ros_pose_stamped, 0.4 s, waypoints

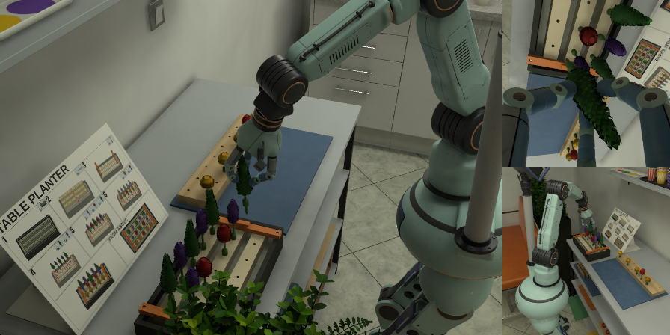R 418 333 277, 30 -1 -95, 94 -17 30, 26, tips 0 -21 146, 19 11 146, -18 11 146. Base. Camera 80 1215 981, 28 -76 -59, -94 -34 0
pose: {position: {x: 0.4180, y: 0.3330, z: 0.2774}, orientation: {x: 0.757, y: 0.634, z: 0.114, w: 0.104}}
gripper: {position: 0.0261}
thumb: {thumb_x: 0.0000, thumb_y: -0.0207, thumb_z: 0.1457}
index: {index_x: 0.0193, index_y: 0.0106, index_z: 0.1460}
middle: {middle_x: -0.0175, middle_y: 0.0106, middle_z: 0.1460}
base: {forward: 0.0000, left: 0.0000, turn_left: 0.000}

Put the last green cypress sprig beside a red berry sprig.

pose: {position: {x: 0.4366, y: 0.4112, z: 0.2383}, orientation: {x: 0.713, y: 0.685, z: 0.122, w: 0.091}}
gripper: {position: 0.0118}
thumb: {thumb_x: 0.0000, thumb_y: -0.0143, thumb_z: 0.1431}
index: {index_x: 0.0093, index_y: 0.0057, index_z: 0.1413}
middle: {middle_x: -0.0069, middle_y: 0.0060, middle_z: 0.1409}
base: {forward: -0.0004, left: -0.0002, turn_left: 0.000}
